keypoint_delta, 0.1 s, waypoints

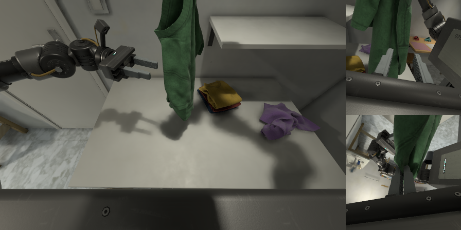R 36 48 344, -67 71 -24, 66 40 -64, 4. L -65 213 311, 95 3 -32, -32 0 -95, 42. Base. Head 0 54. Camera 572, 0 81 58, 100 0 0

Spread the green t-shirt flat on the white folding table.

R500500499503502499497498505 L530500489501500502499500502 B500500500 E498495
